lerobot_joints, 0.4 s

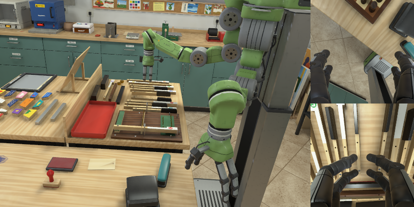R joints 16 -11 71 50 124 144 16, 493 -315 118, 0 1 -100, -2 100 1, 17, tips 18 -17 147, 18 17 147, -18 16 147, -18 -17 146. L joints 65 -13 87 39 61 -149 123, 264 586 173, 0 0 -100, 60 -80 0, 126, tips 18 74 147, 18 -74 147, -18 -74 147, -18 74 147. Torso joints 749. Base. Camera 431 1143 677, 0 -90 -45, -100 -3 6
{"right_j1.pos": 16.4, "right_j2.pos": -11.3, "right_j3.pos": 71.3, "right_j4.pos": 50.4, "right_j5.pos": 124.0, "right_j6.pos": 143.6, "right_j7.pos": 16.2, "right_grip.pos": 14, "right_thumb_x.pos": 18.4, "right_thumb_y.pos": -16.7, "right_thumb_z.pos": 146.8, "right_index_x.pos": 18.4, "right_index_y.pos": 16.6, "right_index_z.pos": 146.8, "right_middle_x.pos": -18.4, "right_middle_y.pos": 16.4, "right_middle_z.pos": 146.6, "right_ring_x.pos": -18.4, "right_ring_y.pos": -16.6, "right_ring_z.pos": 146.4, "left_j1.pos": 64.8, "left_j2.pos": -12.7, "left_j3.pos": 86.8, "left_j4.pos": 38.8, "left_j5.pos": 61.0, "left_j6.pos": -148.9, "left_j7.pos": 122.7, "left_grip.pos": 100, "left_thumb_x.pos": 18.4, "left_thumb_y.pos": 74.0, "left_thumb_z.pos": 146.6, "left_index_x.pos": 18.4, "left_index_y.pos": -74.1, "left_index_z.pos": 146.5, "left_middle_x.pos": -18.4, "left_middle_y.pos": -74.1, "left_middle_z.pos": 146.5, "left_ring_x.pos": -18.4, "left_ring_y.pos": 74.1, "left_ring_z.pos": 146.5, "t1.pos": 748.9, "forward.pos": 0.0, "left.pos": 0.0, "turn_left.pos": 0.0}

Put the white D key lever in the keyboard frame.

{"right_j1.pos": 32.0, "right_j2.pos": 1.6, "right_j3.pos": 62.0, "right_j4.pos": 42.8, "right_j5.pos": 129.7, "right_j6.pos": 135.1, "right_j7.pos": 7.1, "right_grip.pos": 14, "right_thumb_x.pos": 18.4, "right_thumb_y.pos": -16.7, "right_thumb_z.pos": 146.9, "right_index_x.pos": 18.4, "right_index_y.pos": 16.9, "right_index_z.pos": 146.8, "right_middle_x.pos": -18.4, "right_middle_y.pos": 16.7, "right_middle_z.pos": 146.6, "right_ring_x.pos": -18.4, "right_ring_y.pos": -17.2, "right_ring_z.pos": 146.4, "left_j1.pos": 64.8, "left_j2.pos": -12.7, "left_j3.pos": 87.1, "left_j4.pos": 38.7, "left_j5.pos": 61.0, "left_j6.pos": -149.1, "left_j7.pos": 122.9, "left_grip.pos": 100, "left_thumb_x.pos": 18.4, "left_thumb_y.pos": 74.0, "left_thumb_z.pos": 146.6, "left_index_x.pos": 18.4, "left_index_y.pos": -74.1, "left_index_z.pos": 146.5, "left_middle_x.pos": -18.4, "left_middle_y.pos": -74.1, "left_middle_z.pos": 146.5, "left_ring_x.pos": -18.4, "left_ring_y.pos": 74.1, "left_ring_z.pos": 146.5, "t1.pos": 747.6, "forward.pos": 0.1, "left.pos": 0.1, "turn_left.pos": 0.0}
